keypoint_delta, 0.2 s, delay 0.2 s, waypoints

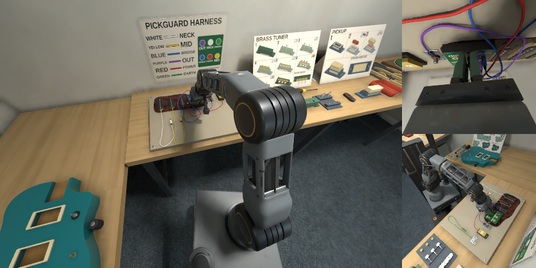R -13 451 576, -20 87 44, -91 -1 -41, 9. Base. Camera 492, 0 79 61, 100 0 0

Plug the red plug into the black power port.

R500500501507500502492500495 B501500500
